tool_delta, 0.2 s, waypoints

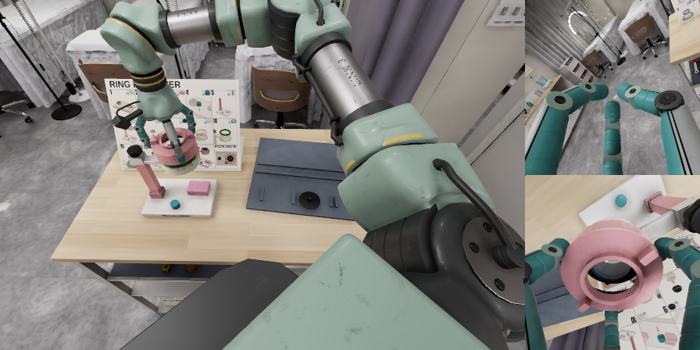R -216 383 439, 1 100 -1, -48 1 88, 99, tips 0 -58 147, 50 27 147, -51 28 147. L -512 301 -205, -41 10 91, 90 18 39, 12, tips 0 14 147, 12 -7 146, -13 -7 146. Base. Head -40 49. Camera 1422, 0 75 66, 100 0 0

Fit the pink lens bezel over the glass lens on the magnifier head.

R500500506500500500485t500512500i483491499m518490499 L500500500500500500501t500500500i500500500m500500500 B500500500
